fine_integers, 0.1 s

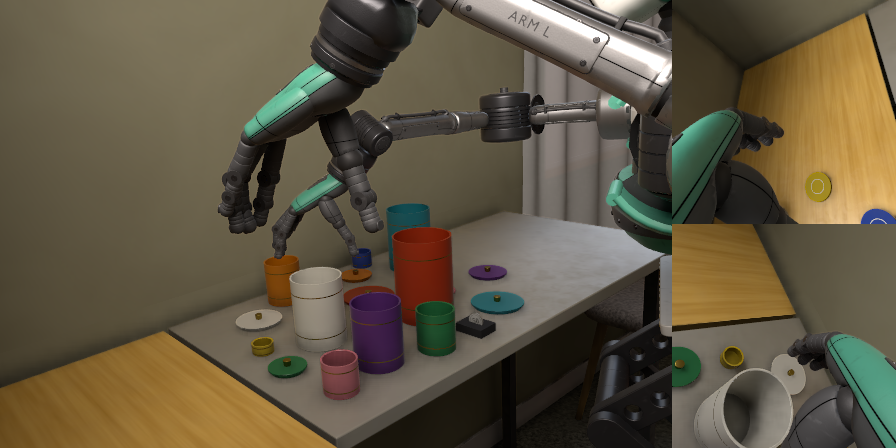R 596 83 165, 0 0 -100, 96 28 0, 96, tips 15 -19 120, 21 112 121, 4 112 122, -13 113 119, -28 108 100. L 356 496 346, -1 -1 -100, -100 -1 1, 96, tips 15 12 123, 21 -106 124, 4 -106 125, -13 -107 122, -28 -104 102. Base. Camera 88 951 477, 46 -85 -26, -89 -45 -8
59556,8301,16488,-18813,-25138,53,9600,1528,-1859,12002,2092,11200,12071,392,11221,12206,-1257,11292,11872,-2774,10803,9971,35590,49620,34583,22205,-22056,-66,9600,1502,1201,12308,2108,-10567,12423,399,-10621,12530,-1253,-10690,12154,-2814,-10439,10221,0,0,0

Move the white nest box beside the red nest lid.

59868,8729,15948,-19001,-25089,3,9600,1507,-1800,12029,2090,11234,12108,391,11212,12238,-1262,11287,11876,-2843,11051,9772,35568,49546,34618,22204,-22059,-65,9600,1502,1201,12308,2108,-10567,12423,399,-10621,12530,-1253,-10690,12154,-2813,-10439,10221,-9,2,0
